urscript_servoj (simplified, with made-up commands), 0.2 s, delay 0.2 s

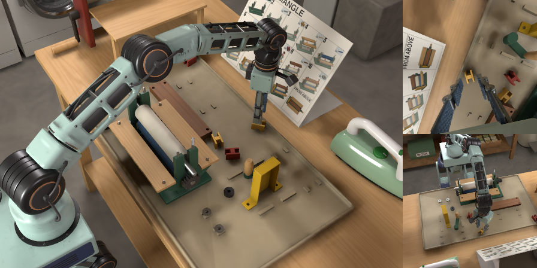R joints -11 61 -21 49 18 73 48, 699 33 80, 0 -1 -100, -80 -60 1, 42. Torso joints 368. Base. Camera -9 -695 1112, 37 55 -75, 83 -56 0
servoj([-0.1979, 1.0599, -0.3616, 0.8510, 0.3194, 1.2787, 0.8417])
rq_move(178)
set_torso([0.368])
set_base([0.000, 0.000, 0.0000])

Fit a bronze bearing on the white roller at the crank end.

servoj([-0.1922, 1.0612, -0.3557, 0.8578, 0.3241, 1.2668, 0.8309])
